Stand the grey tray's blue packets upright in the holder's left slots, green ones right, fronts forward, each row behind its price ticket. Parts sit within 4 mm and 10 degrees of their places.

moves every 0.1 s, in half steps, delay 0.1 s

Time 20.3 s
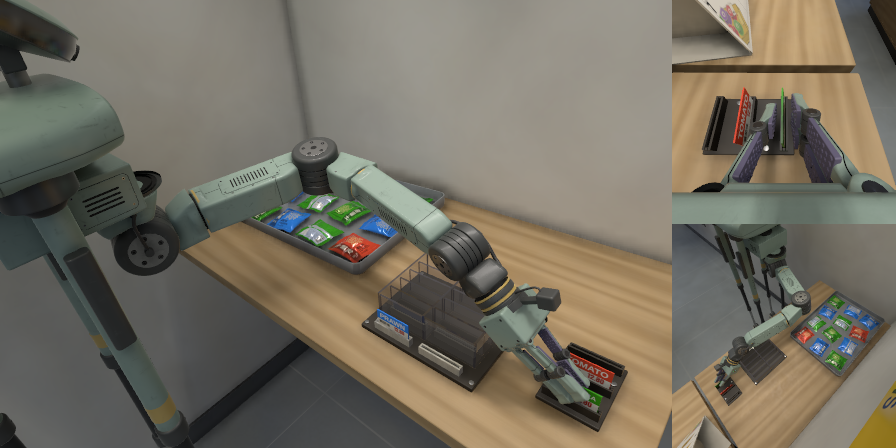C532 R567642353555564446430501429018e478592457

hold
R500500500
hold
hold
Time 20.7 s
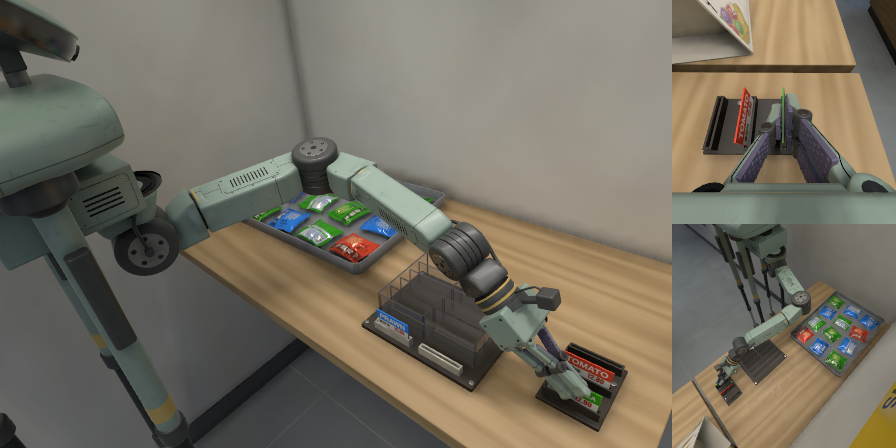C532 R567642353555564446430501429002e478592457

hold
hold
R500494500
R500488500e499486498
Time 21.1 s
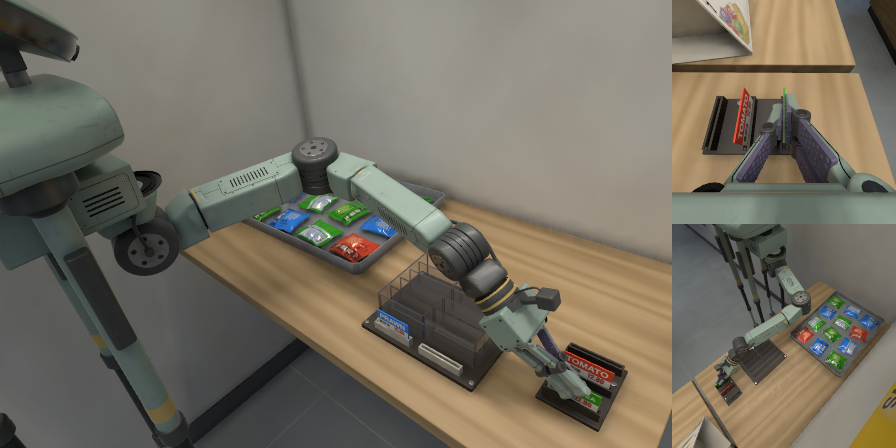C532 R567641353555564446430500429001e478592457

R500476500
R500460500
R499430503
R493406505
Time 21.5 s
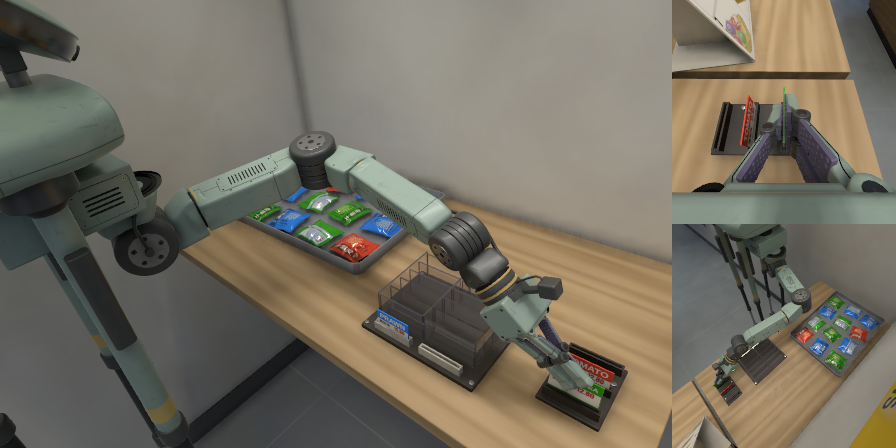C532 R567633354555564446430501429001e477587457

R467408515
R436432528
R413462542
R400486547
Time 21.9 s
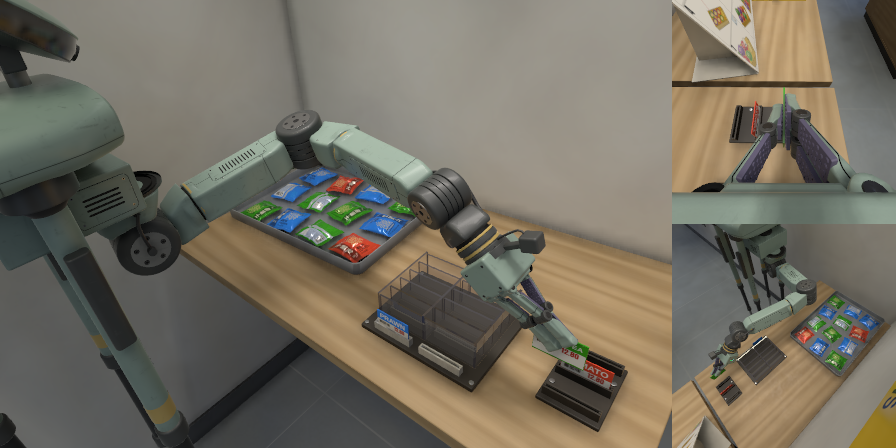C532 R558618358555564447430501429001e473579463

R399500548
R399502548
R396504551
R401512549e428488562
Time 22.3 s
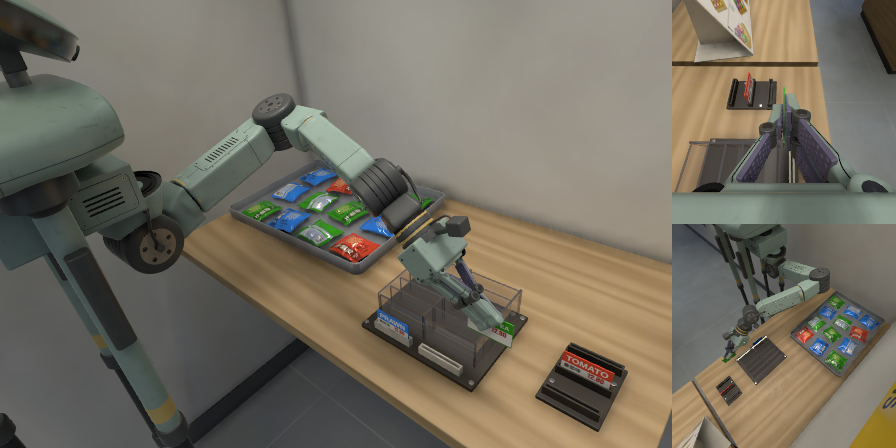C532 R537617368555564446430501429001e460573478

R426546541
R453578532
R480588519
R496576510
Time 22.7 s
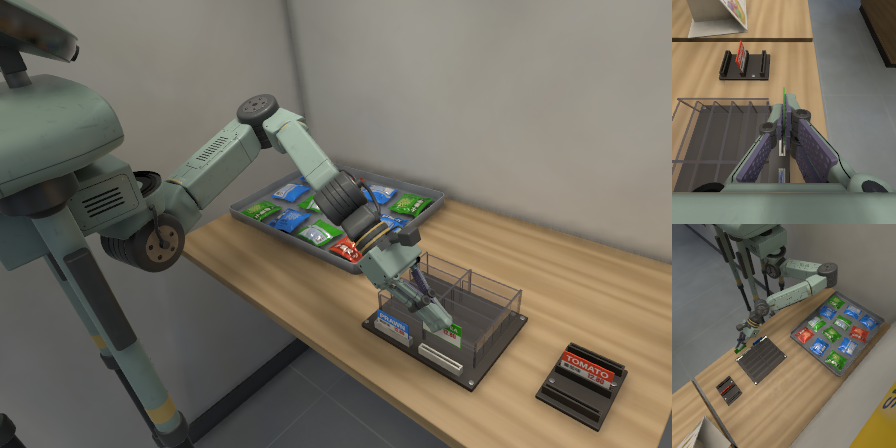C532 R523630377555564446430501429001e449578490

R502544504
hold
R500502500
hold
